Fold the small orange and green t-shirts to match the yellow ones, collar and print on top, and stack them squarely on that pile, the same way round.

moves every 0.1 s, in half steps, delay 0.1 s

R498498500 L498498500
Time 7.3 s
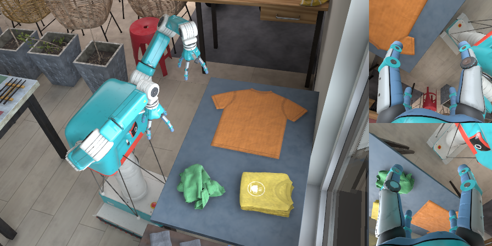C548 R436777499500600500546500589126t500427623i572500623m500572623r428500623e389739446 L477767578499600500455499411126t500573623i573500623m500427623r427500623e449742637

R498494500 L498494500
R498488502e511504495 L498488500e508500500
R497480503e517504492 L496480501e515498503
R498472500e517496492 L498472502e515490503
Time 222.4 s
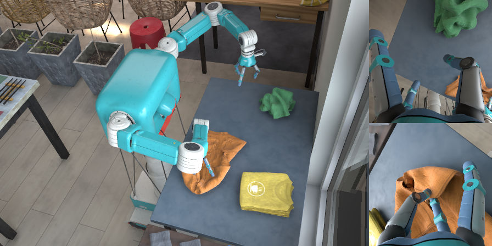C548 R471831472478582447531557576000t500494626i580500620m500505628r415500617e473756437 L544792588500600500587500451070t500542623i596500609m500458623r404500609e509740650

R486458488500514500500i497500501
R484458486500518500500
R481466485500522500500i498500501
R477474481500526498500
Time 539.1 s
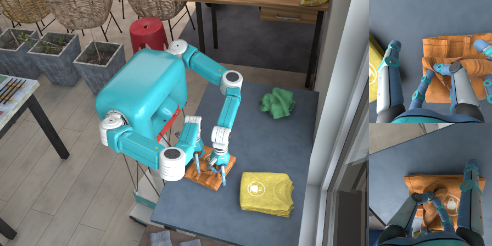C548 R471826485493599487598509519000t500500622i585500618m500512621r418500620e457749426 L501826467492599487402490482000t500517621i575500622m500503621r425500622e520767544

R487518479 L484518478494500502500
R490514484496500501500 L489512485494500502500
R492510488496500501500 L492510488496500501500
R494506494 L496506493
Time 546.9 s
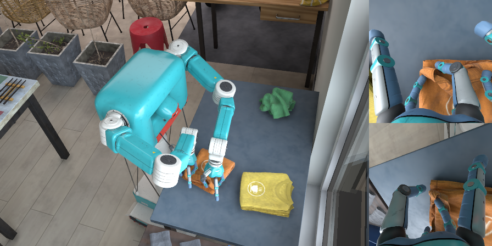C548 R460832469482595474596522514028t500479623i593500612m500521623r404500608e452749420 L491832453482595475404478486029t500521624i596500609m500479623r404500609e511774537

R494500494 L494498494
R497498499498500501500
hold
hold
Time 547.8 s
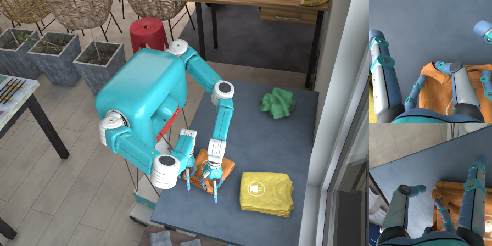C548 R458832467481594473596524514028t500479623i593500612m500521623r404500608e451749419 L489832451481594473404476486029t500521624i596500609m500479623r404500609e509774536

R488500483495500504500 L489496487493500504500
R485498482495500504500 L486498484491500505500
R483498482495500504500 L484498484491500505500
R483498482495500504500 L486496484491500505500
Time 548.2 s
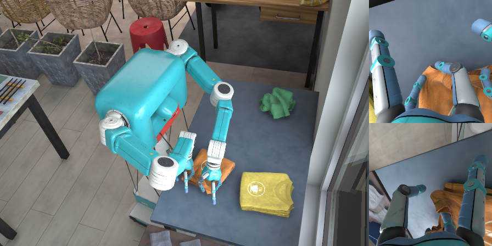C548 R455832463478593470595527513028t500479623i593500612m500521623r404500608e450749418 L487832448477592468405472488029t500521624i596500609m500479623r404500609e508775536

R485498482493500504500 L489494485494500506500
R489498485 L490496489494500506500
R490498491496500501500 L490498491
hold
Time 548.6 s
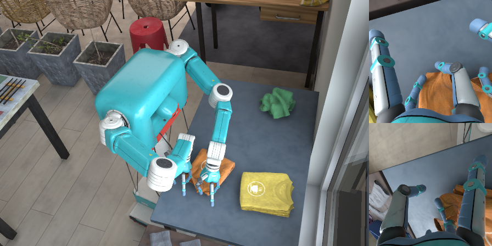C548 R453832459476591467595530512028t500479623i593500612m500521623r404500608e448749417 L485832445473589464406468489029t500521624i596500609m500479623r404500609e507777535

L496496499498500501500
L498496501
hold
hold
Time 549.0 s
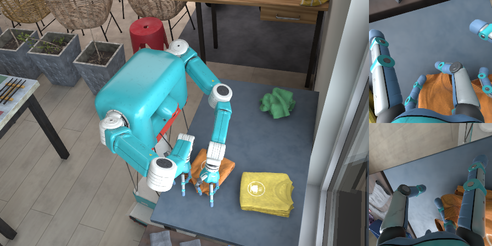C548 R452832459475591466595530512028t500479623i593500612m500521623r404500608e448749416 L484832444473589463406467489029t500521624i596500609m500479623r404500609e506777535

R500486500t500498500m500503500e500486500 L498486501501500497500t500501499m500499500
R500472500502500499500t500492500m500508500e494474496 L499476503503498497500t500508499m500492500e501490497
R501460502506500498500 L501464504505498496500e504476494
R502456506507502496500 L502458506507502496500m500494500e504472492
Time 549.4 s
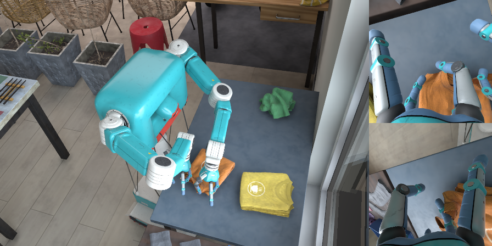C548 R453829459476591467595530512037t500475623i593500612m500525623r404500608e448746416 L484829444475590464406469488036t500525623i596500609m500476623r404500609e506776535

R507460514505508490500 L508462510508510493500t500502500
R513468525503514484500 L512470517509516490500
R520476540502518480500 L520476529509522489500
R524480553502522480500 L526480538510524486500
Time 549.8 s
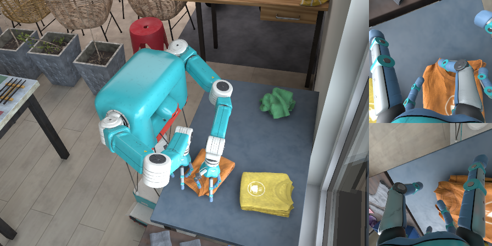C548 R455821463482594472598521506044t500471623i593500612m500528623r404500608e446740415 L487822447477593472403475494044t500529623i596500609m500472623r404500609e507770533

R527486561502522480500 L530486545510526486500
R529490560504522480500 L528490545511526488500
R527494554507522478500 L527494542514524491500
R524496547512522479500 L527496537516524492500
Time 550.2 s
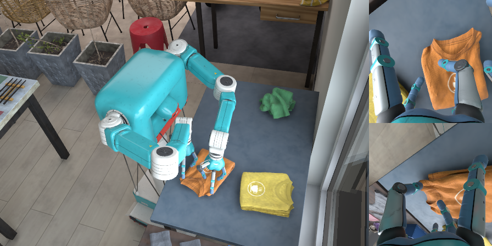C548 R462819475492597476599506490044t500471623i593500612m500528623r404500608e452740422 L493819457482597483402483511044t500529623i596500609m500472623r404500609e512766536

R522500541514522478500 L526500533519524494500
R521504537514522478500 L526504533519524494500
R520506533513520481500 L524506532517522494500
R519506530511516483500 L522506528515518495500
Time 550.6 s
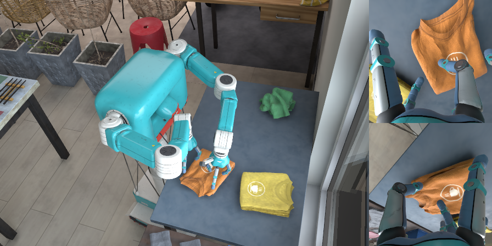C548 R467820484504599485596492474044t500471623i593500612m500528623r404500608e455742425 L499820464484599500405485527044t500529623i596500609m500472623r404500609e512764536

R514506523510512486500 L518506521511514496500
R509504514507510489500 L511504515509510497500
R503500508 L505502509505506496500
hold
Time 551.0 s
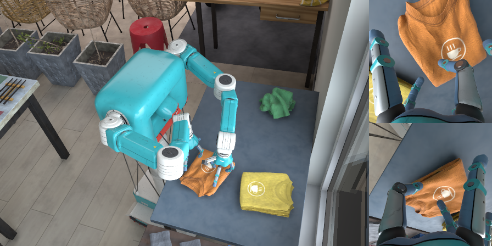C548 R470822488512599491592485465044t500471623i593500612m500528623r404500608e456746425 L503822469487599509407485534044t500529623i596500609m500472623r404500609e512763536

hold
hold
hold
R499506498503500501500t500504500m500497500e498500501 L494504502497500499500t500496500m500504500
R503514497504500505500t500508500m500492500 L491512505495500498500t500490500m500505500
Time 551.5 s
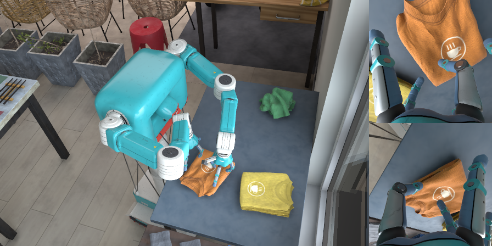C548 R470822488512599491592485465044t500471623i593500612m500528623r404500608e456746426 L503822469488599509407486535044t500529623i596500609m500472623r404500609e512763536

R505522496505500509500t500508497i503500498m500488496r502500502 L489522506494500494500m500505500
R505528496508500510500t500502500i504500497m500498500r499500500 L489528506492500490500t500495500m500505500
R502532495507500508500t500503501m500497501 L491530505492500490500t500498500m500505500
R501530497507500508500t500501502 L493530504493500492500t500498499m500504499
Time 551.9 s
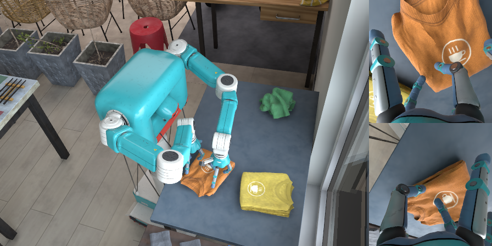C548 R471828487506600496593493464029t500478622i595500610m500521622r403500608e455749424 L501827470494600504407493536029t500520623i596500609m500477623r404500609e514766538

R500530500t500502500m500498500 L497530503496500495500t500489496i499500501m500514494r502500501
R498530501t500513494i499500500m500481491r501500501 L498530501t500497499i500500499m500506498r500500499
R498526501t500501500i501500499m500499500r499500499 L498524501t500492496i498500501m500513494r501500501
R499518503t500507497i500500499m500490495r501500500 L498518501t500506502i502500498m500495503r498500498
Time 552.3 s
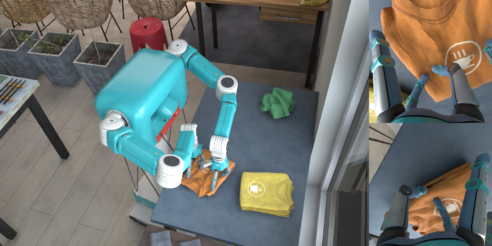C548 R471835487503600498593497464013t500486620i594500611m500512620r405500610e455754423 L500835470497600502407496536014t500514621i594500610m500487620r407500611e514769539

R500508506500498500500i498500502m500495498r504500503 L500508506
R503500509t500503499i495500504m500496499r506500505 L504500511500498500500t500506503i503500497m500491504r497500497
R505498515500496500500t500499501m500502502r504500503 L509498520500494500500t500503502i503500497m500493503r498500498
R507498521500494500500m500504503 L514500529500492500500t500502502i503500497m500494503
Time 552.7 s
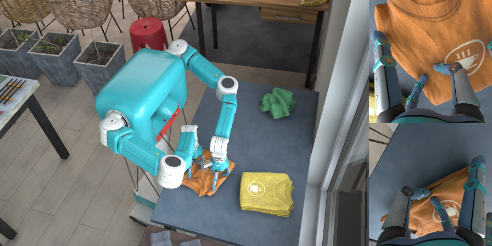C548 R472837488503600498594497465007t500488620i590500614m500508619r411500615e455757424 L501836471497600502406496535020t500518622i593500611m500484622r407500612e515770540

R508498525500492500500t500498502i500500499r499500499 L515500533500492500500t500502501i502500498m500494502r498500498
R509496527500492500500i502500499m500503502r499500499 L514498533500492500500m500495502r498500498
R509496527500492500500t500499501 L514498533500492500500t500502501r496500496
R508498525500492500500i501500499m500502501r499500499 L516500535500492500500i502500498
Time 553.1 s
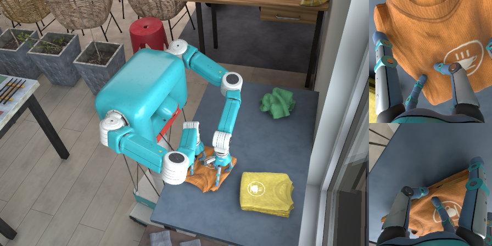C548 R474837494503600498595497470013t500486622i589500614m500512621r411500615e459757428 L504836478497600501404496529024t500518623i592500612m500481623r409500613e520770546

R508498525500492500500t500495501i506500495m500507502r492500494 L516500535500492500500t500502501i502500498
R509498527500492500500m500508502 L514500535500492500500i502500498
R507498521500494500500m500508502 L510500528i502500498
R504498511m500506501 L505498515502498499500
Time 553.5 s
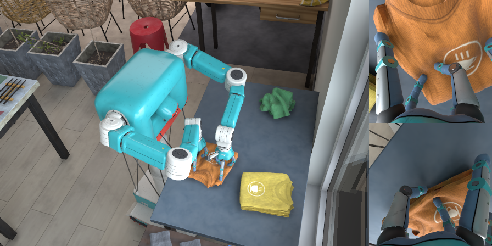C548 R476837499503600498597497476022t500482623i595500610m500517623r405500610e462758433 L508836485497600501403497524024t500519623i591500613m500481623r408500612e526770553

Rm500505501 Lt500502500
hold
Rm500502501 Lt500502500i504500497
hold
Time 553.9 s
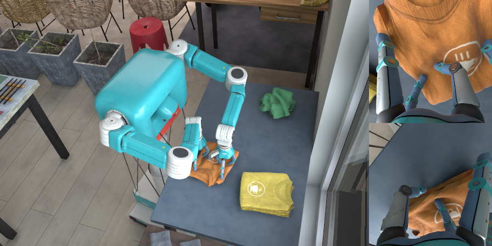C548 R476837499503600498597497477027t500481623i596500609m500521623r404500609e462758434 L508836486497600501403497523025t500519623i590500614m500481623r408500612e527770554

Rm500501501
Rm500500501 Li503500497
Li503500497
L501498502t500501501i503500497
R501498504500498500500 L503498508500498500500i502500498
R503496509500496500500m500500499 L507500514500496500500
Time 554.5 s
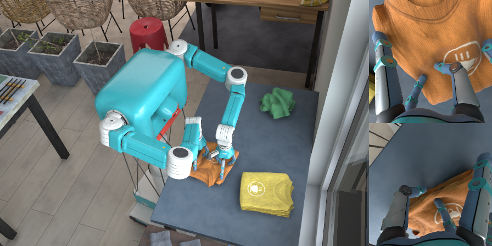C548 R476837499503600498597497477026t500481623i596500609m500520624r404500609e462758434 L508836486497600502403497523025t500519623i593500611m500481623r408500612e527770554

R506496517500494500500 L509500520500494500500m500497501
R506498519499494498500 L511500526500494500500i502500498
R506498519499494498500 L511500526500494500500i504500496
R506496517500496500500m500500501 L508498523
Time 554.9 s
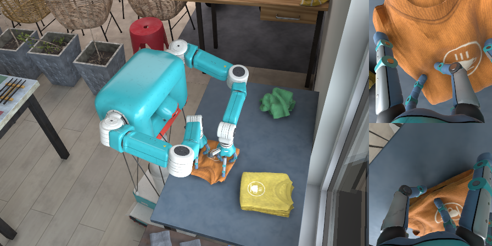C548 R478836502503600498598497480025t500481623i596500609m500519623r404500609e464758437 L510836490497600501402497520025t500519623i592500612m500481623r408500612e529770558

R503488509 L503490514500498500500
R501478502 L500478506t500501500m500498500
R498464501 L499464503t500500499
R498456501 L498456501t500499500m500500499
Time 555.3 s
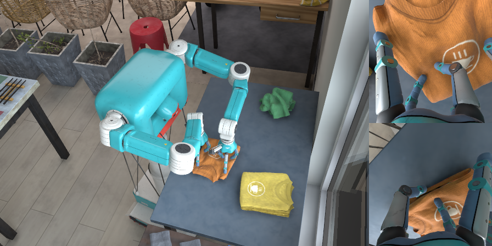C548 R479834504503600499598497482025t500481623i596500609m500519624r404500609e465757438 L511834493497600501402497518027t500520624i592500612m500479624r408500612e531769561

R497462497 L497460497t500499500m500502500
R494470494497498499500 L495468491m500502500
R485476480 L490476478
R478480465497500497500 L485480463498500501500
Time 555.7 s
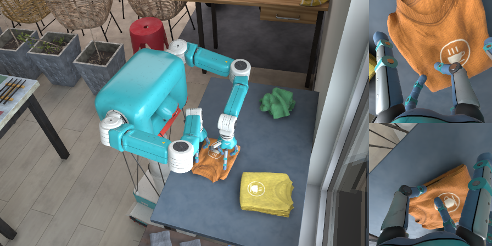C548 R478827504504600498598496483025t500481623i596500609m500519624r404500609e464753437 L511827492497600501402497518025t500519623i592500612m500480623r408500612e531765560

R472486455 L481486451
R471490453497500497500 L480490448498500501500
R474494456496500499500 L481494451496500501500
R478498459496500501500e476484468 L481498456496500501500
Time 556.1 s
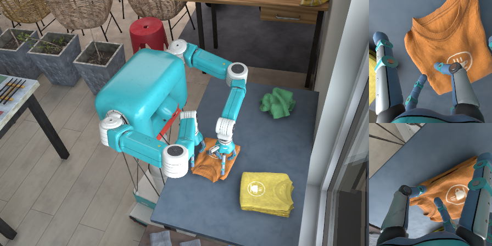C548 R473824495506600496598494483025t500481623i596500609m500519624r404500609e459749429 L508824483496600500402496518025t500519623i592500612m500481623r408500612e527763552

R478502461496500501500e476490474 L480500460496500501500
R481502462496500501500 L479502463496500501500
R486504471496500501500 L484502472
R489504480 L488504483498500501500
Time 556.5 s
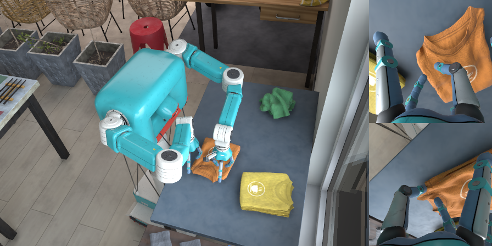C548 R469824486505600493598494483025t500481623i596500609m500519624r404500609e454747423 L504824473495600498402495518025t500519623i592500612m500481623r408500612e521764545

L495500491
R497500499
hold
R498498501
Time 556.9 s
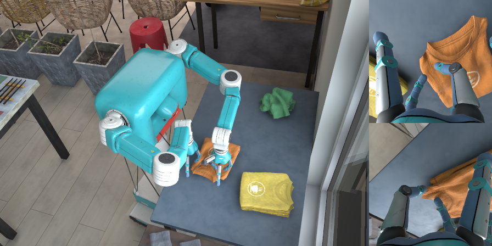C548 R467825483505600493598494483025t500481623i596500609m500519624r404500609e452748421 L502825471495600497402495518025t500519623i592500612m500481623r408500612e519764543

Rt500498500m500501499 L498498501t500502500m500498500
R501498491500494500500 L498498494497504499500
R502500480500486500500t500499500 L497500486497510497500
R503504472502478499500m500501500 L497504478497514497500
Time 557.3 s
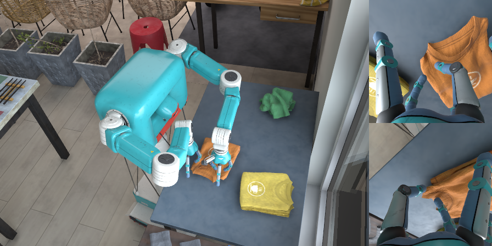C548 R468825482505600493599494486027t500479623i596500609m500520623r404500609e452747420 L502825470495600496402496520028t500521623i592500612m500480623r408500612e519764542

R504508469504472499500 L496510476497518497500
R504512475504470499500 L496514482496520495500
R502514482502474499500 L498516488496518495500
R503520490500484500500 L498520494
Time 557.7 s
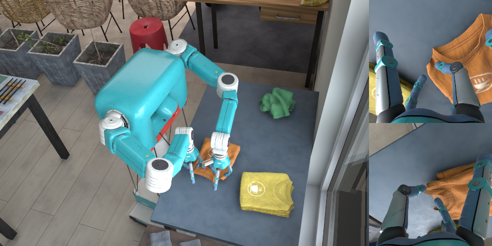C548 R469828476506600496600494506027t500479623i596500609m500520623r404500609e446747415 L502828465497600494406499533028t500521623i592500612m500479623r408500612e515765539

R502524495 L499526498500504500500
R500522500 L497526499502502499500
R498518501 L497520499
R498510501
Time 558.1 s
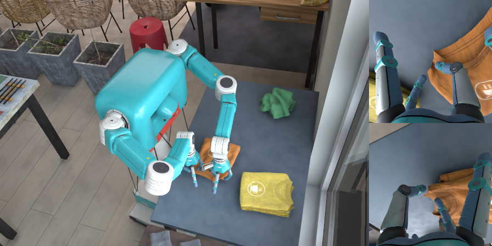C548 R469833475506600496599494511027t500479623i596500609m500520623r404500609e446751414 L502834464498600495407500536028t500521623i592500612m500479623r408500612e513768538

L499502503
L499498503
hold
hold
hold
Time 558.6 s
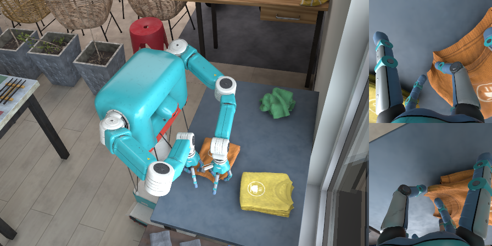C548 R469834475506600496599494510027t500479623i596500609m500520623r404500609e446752414 L502835465498600495407500536028t500521623i592500612m500479623r408500612e513769538

R501502504501500502500 L501502502502500499500
R502508506503500501500 L501506504
R500510506503500501500 L499508504502500499500
R500510506 L499508504502500499500
R499506504501500502500
